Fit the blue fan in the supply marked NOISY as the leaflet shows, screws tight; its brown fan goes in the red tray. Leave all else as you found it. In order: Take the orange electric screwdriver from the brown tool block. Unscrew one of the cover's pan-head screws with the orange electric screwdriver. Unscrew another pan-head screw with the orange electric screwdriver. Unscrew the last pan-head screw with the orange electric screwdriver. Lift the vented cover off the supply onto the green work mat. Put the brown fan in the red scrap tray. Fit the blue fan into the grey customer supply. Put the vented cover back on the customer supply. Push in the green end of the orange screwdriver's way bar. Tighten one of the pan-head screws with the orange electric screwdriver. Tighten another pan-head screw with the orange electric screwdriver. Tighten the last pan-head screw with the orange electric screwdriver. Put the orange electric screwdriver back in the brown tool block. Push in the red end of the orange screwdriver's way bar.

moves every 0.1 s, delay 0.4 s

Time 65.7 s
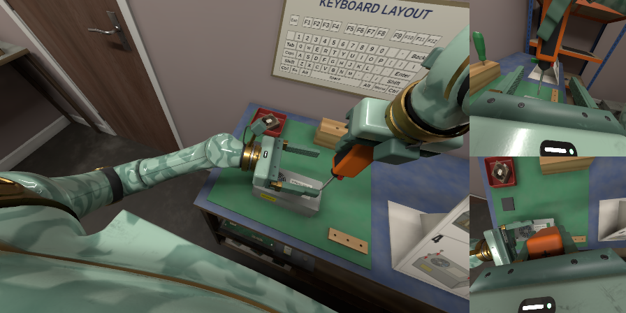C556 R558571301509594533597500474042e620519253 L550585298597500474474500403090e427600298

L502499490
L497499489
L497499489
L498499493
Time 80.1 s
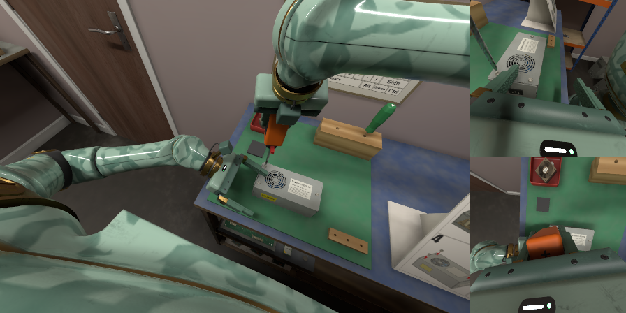C556 R525574323503594534600500492042e592522278 L520613298585539465461504408109e403585299

hold
hold
hold
R501509502
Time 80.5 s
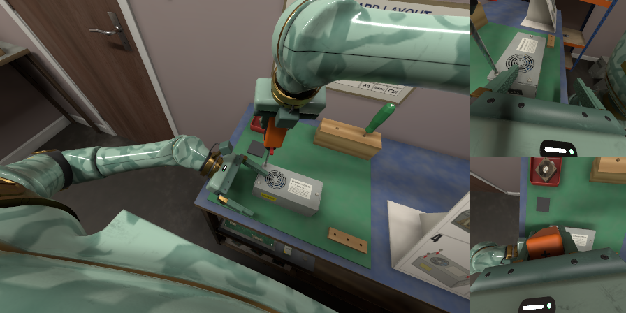C556 R525576323502594535600500492042e592523279 L520613298585540465461504408109e403585300

R501510502
R501510502
hold
hold
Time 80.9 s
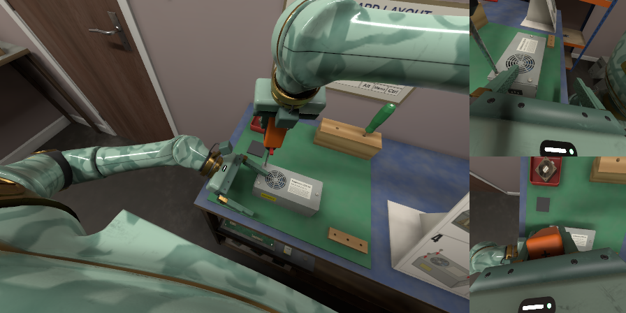C556 R525576323502594535600500492042e592523279 L520613298585539465461504408109e403585300

hold
hold
hold
hold
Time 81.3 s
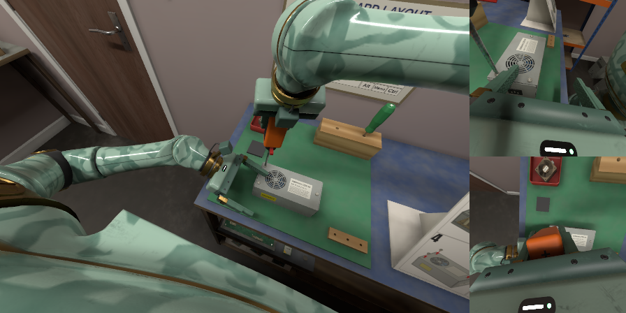C556 R525576324502594534600500492042e592524279 L520613298585540465461504408109e403585300

hold
hold
hold
hold
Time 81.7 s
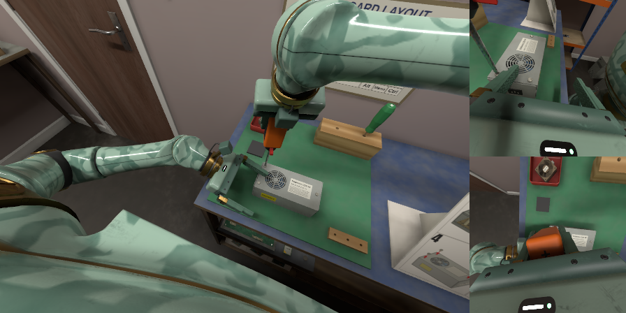C556 R525576324502594535600500492042e592524279 L520613298585539465461504408109e403585300

hold
hold
hold
hold
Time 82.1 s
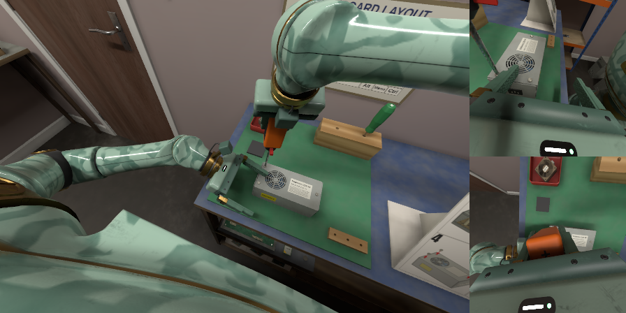C556 R525577324502594534600500492042e592524279 L520613298585540465461504408109e403585300

hold
hold
hold
hold
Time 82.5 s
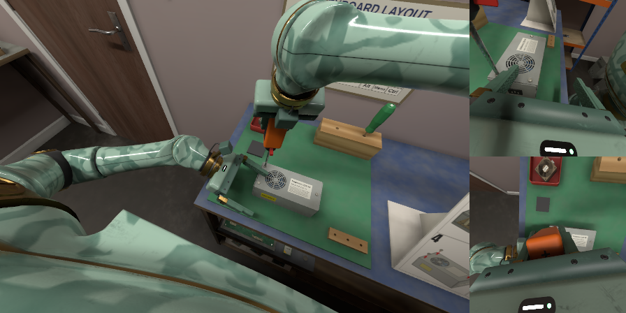C556 R525577324502594534600500492042e592524279 L520613298585540465461504408109e403585300

R500507501
R500508501
hold
hold
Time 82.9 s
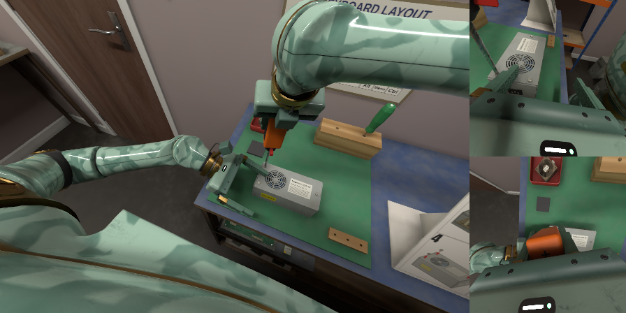C556 R525577323502594535600501493042e592524279 L520613298585540465461504408109e403585300

hold
hold
hold
R500508501500495500500
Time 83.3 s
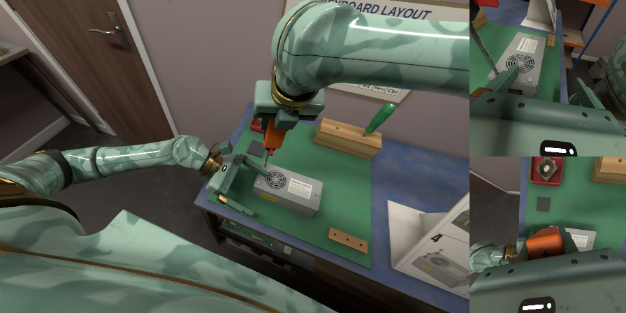C556 R525577324502594535600500494042e592524279 L520613298585540465461504408109e403585300

R500507501500488500500
R500502502500490500500
R500496502499496500500
R503486502
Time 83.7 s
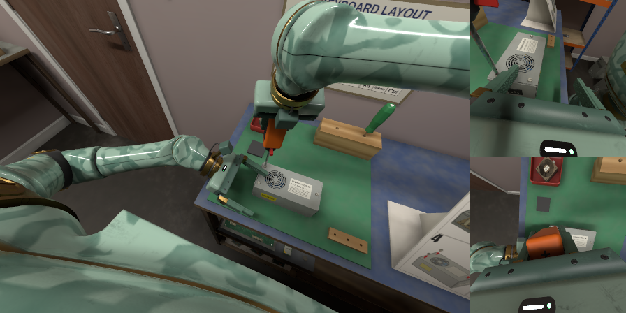C556 R525577324502594535600500494042e592524279 L520613298585540465461504408109e403585300

R509478502501501500500 L499504499
R525483503501504500500e516495490 L500492500496498501500
R541492506500506500500 L504477504495495496496
R548498507499508500500 L516469515496494492500
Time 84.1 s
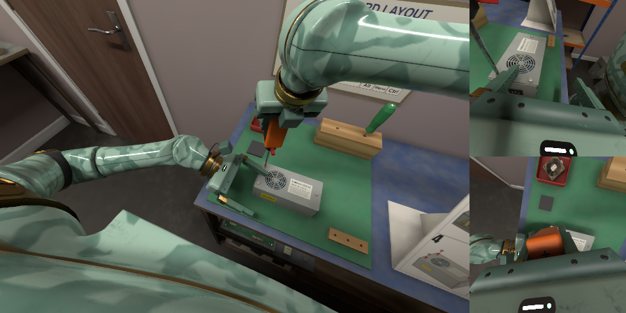C556 R525574323498594534600500506042e594525278 L520613298585539465461504408109e403585299

R548498507500508500500 L527470526496493490492
R549498507500508500500 L532472533496493489500
R545498506500508500500 L532474534497492488495
R528498504 L533474535497492488500
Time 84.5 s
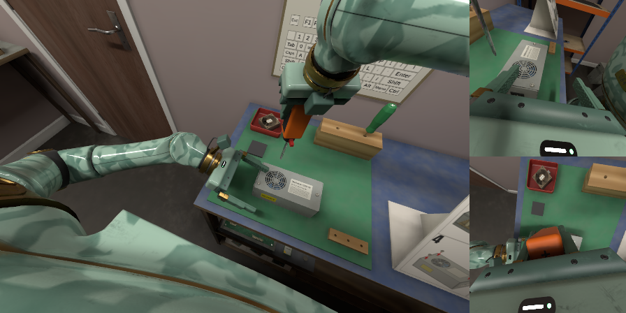C556 R540570326500594534600501497042e603524272 L522605301589533469466502406105e403585299

R509499501 L533474535497492488495
L531475535497492488500
L529476533497492489500
L518485520499495493500
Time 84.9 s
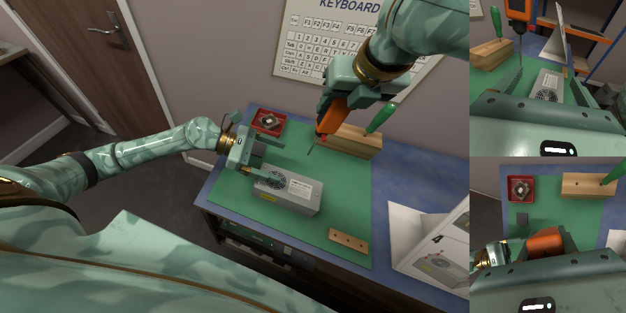C556 R557570329503594534599501487042e611525265 L535594314596517476476501403095e412590302

L506495506
hold
hold
hold
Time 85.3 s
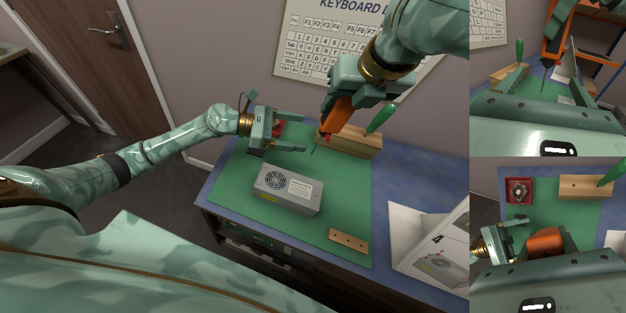C556 R558570329504594534599501487042e612525264 L548584328599501486486500401090e428595304

hold
R499498498 L500501499
hold
hold
L500500500
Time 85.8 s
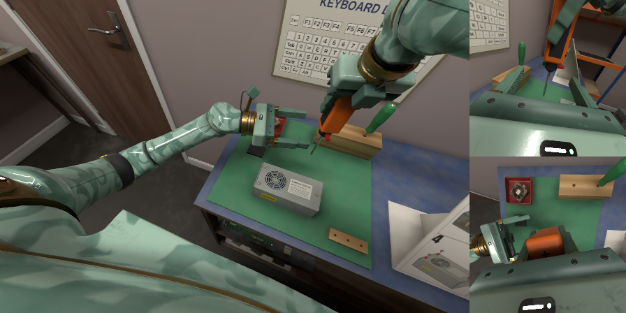C556 R558570329504594534599501487042e612525264 L548584329599500486486500401090e429596304

hold
hold
R500498499 L512498497499500501500
L525497496
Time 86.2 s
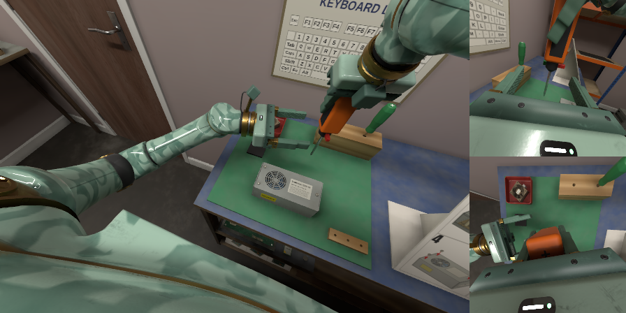C556 R558570329504594534599501487042e612525264 L548584329599500487487501401090e430596304

L530497496
L526498498499500501500
L516498502
L506499507
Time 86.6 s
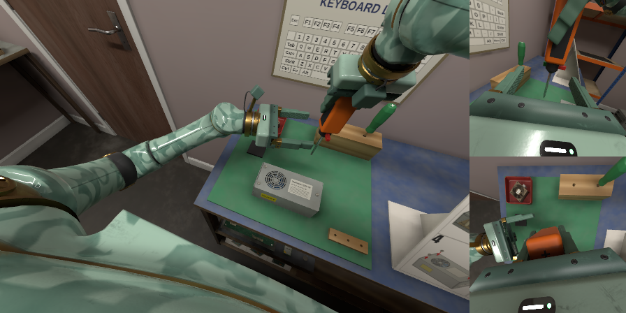C556 R558569329504594534599501487042e612525264 L552584328599501486486500401090e431596305

L502500510
L501499511
L500499506
L499500501
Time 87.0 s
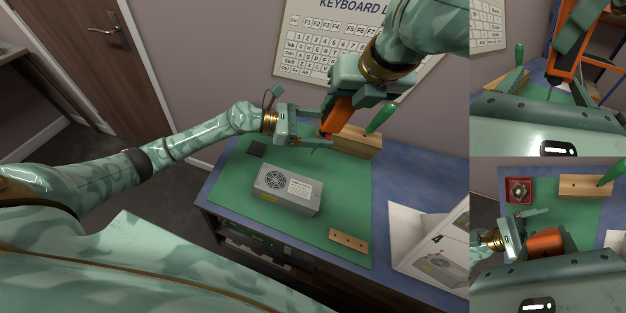C556 R558569329504594535599501487042e612525264 L561583329599501486486498401091e441595308

L494499494
L487499488
L473500490
L464499497
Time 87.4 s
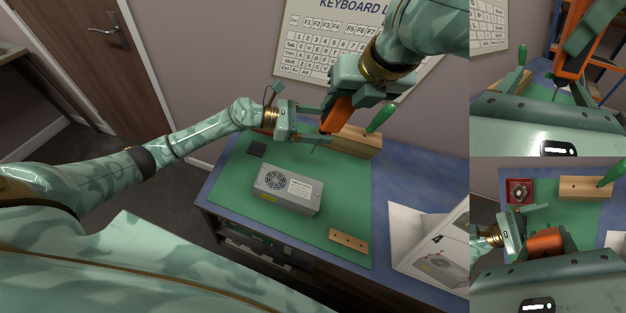C556 R558569329504593535599501487042e612525264 L562583331599501486486498401091e442594309

L475499500
L491499499
hold
hold
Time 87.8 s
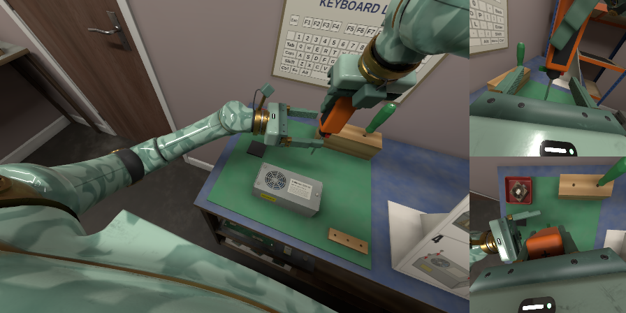C556 R558569329504594534599501487042e612525264 L554583328599502487487498401090e435595307

R516498515500506500500 L484498492500500500503
R532498530500512500500 L468496484501500500507
R539498536500514500500 L463496482
R540498536500515499500 L464495482500500500503
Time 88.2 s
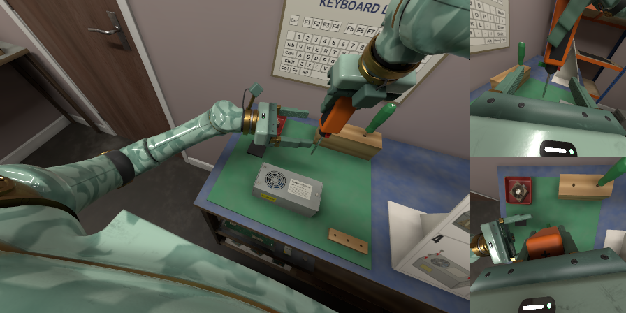C556 R558569329504594534599501487042e612525264 L549583328599501486486498401090e430595306

R540498535501515499500 L464495481
R539498535501514500500 L466495481
R538497535501514500500 L479497488
R536497533501513500500
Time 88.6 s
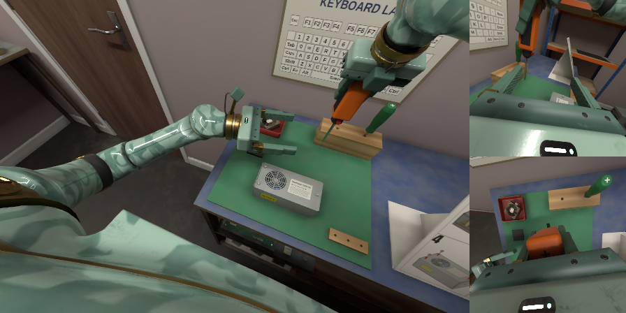C556 R571569341509594533596501471042e611526266 L537582322599502487487499401100e419594302

R523499521501508499500
R509499507501503499500 L500499499
hold
R499497498
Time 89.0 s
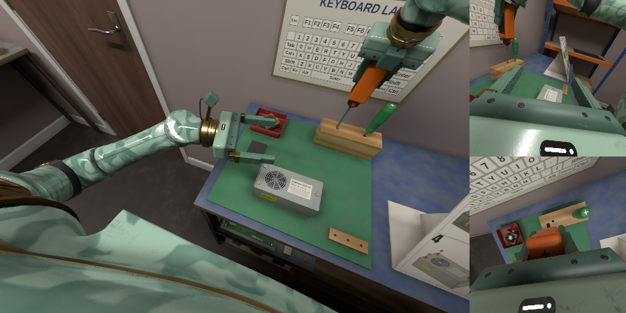C556 R588569357516594530587501451042e604527272 L525580317599502487487499401100e405590296

R499499499
R500505498
R500511497
R500513497
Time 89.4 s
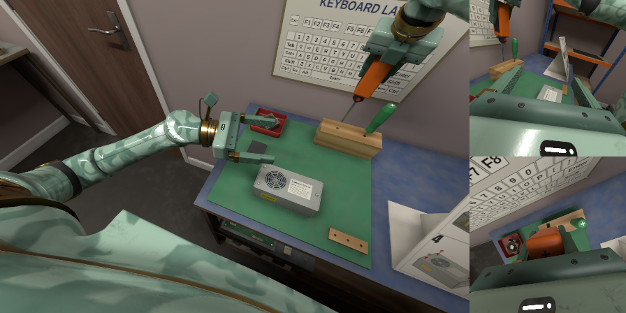C556 R592569361518594530585501447042e600527275 L525580317599502487487499401100e405590295

R499512499
R499511499
R499510499
R500505499
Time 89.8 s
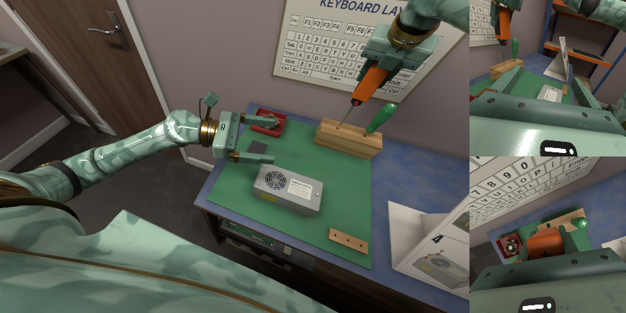C556 R592573360518594530585501447042e601530274 L525580317599502487487499401100e405590295

hold
hold
hold
hold
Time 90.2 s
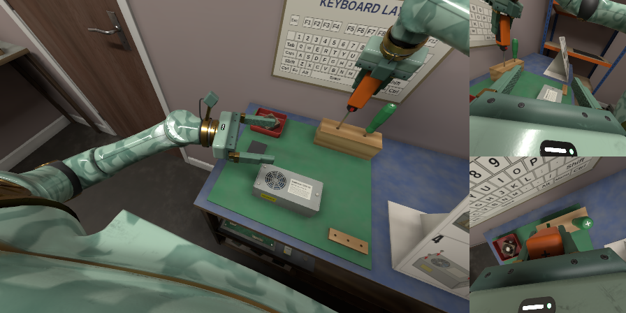C556 R592578360518594530585501447042e601532274 L525580317599502487487499401100e405590295

hold
hold
R499498499
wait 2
R500498499
R500499499
R500502500
R499506500500499500500
R499509500
R499509500500499500500
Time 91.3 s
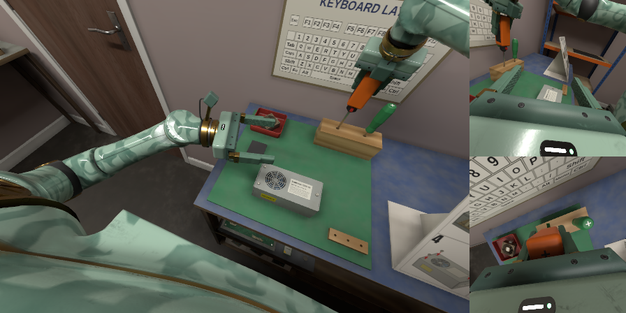C556 R592578360518594530585501447042e601532274 L525580317599502487487499401100e405590295

R499512500500496500500
R499516500500494500500
R499519500500493500500
R499518500500494500500
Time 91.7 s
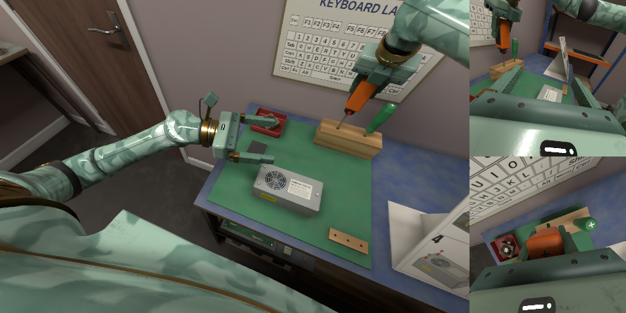C556 R591582360518594530585500448042e601534274 L525580317599502487487499401100e405590295

R500510500501496500500
R500502499
hold
hold
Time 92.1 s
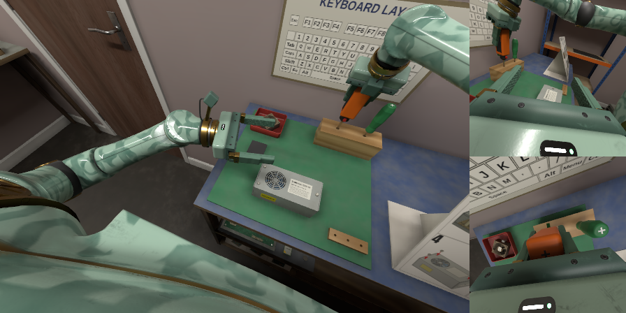C556 R591589361515594531590500456042e602538274 L525580317599502487487499401100e405590295

R500499500500500500532
hold
hold
hold
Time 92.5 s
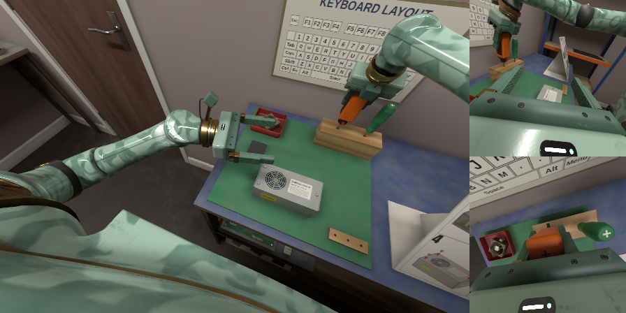C556 R591591361514594532591501458042e603540273 L525580317599502487487499401100e405590295

R499497499
R497482494
R494467488
R491461482
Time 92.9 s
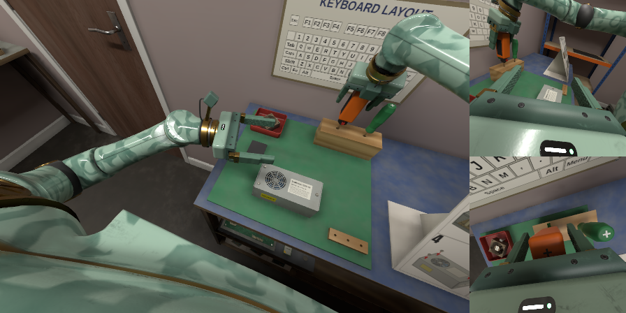C556 R591591361514594532591501458074e603540273 L525580317599502487487499401100e405590295

R489465478500500500514
R483477470
R477490463499500500513
R474497460
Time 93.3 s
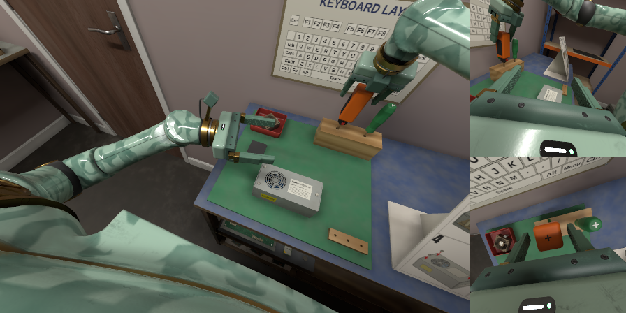C556 R589582358514594532591501458074e605536272 L525580317599502487487499401100e405590295

R475500462
R485500476
hold
R499501498
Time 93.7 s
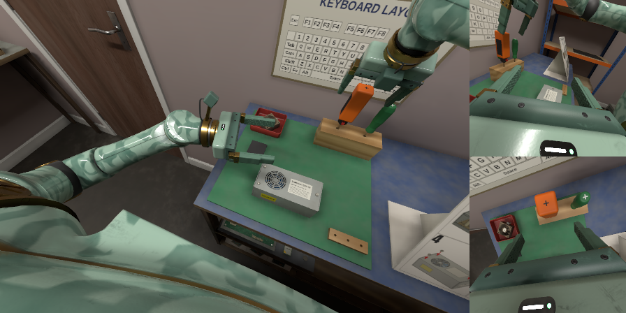C556 R581573344514593533591501458100e611530266 L525580317599502487487499401100e405590295

hold
hold
hold
hold
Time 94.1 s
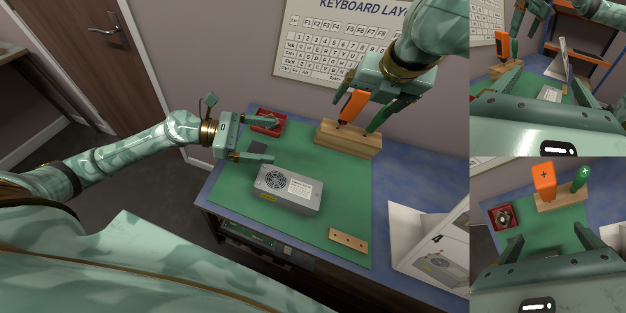C556 R576573336514594532591501458100e615527262 L525580317599502487487499401100e405590295

hold
hold
hold
hold
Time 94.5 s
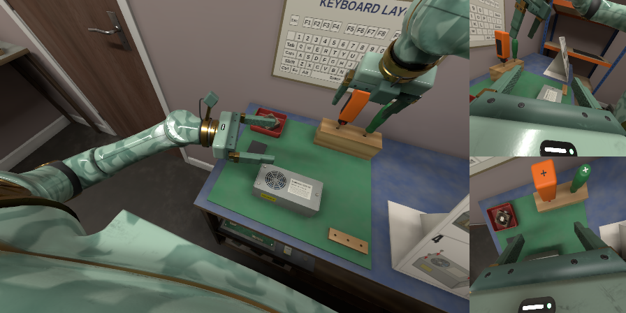C556 R576574336514594532591500458100e615527262 L525580317599502487487499401100e405590295

hold
hold
hold
hold
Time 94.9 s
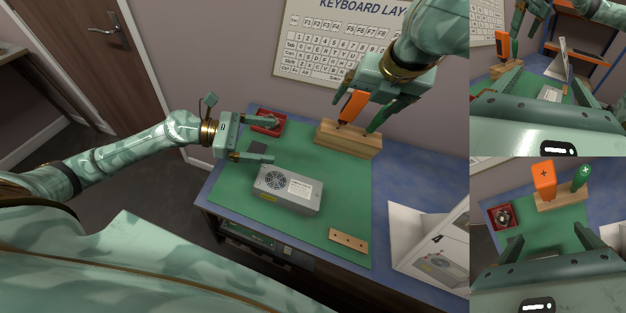C556 R576574336514594532591500458100e615527262 L525580317599502487487499401100e405590295

done
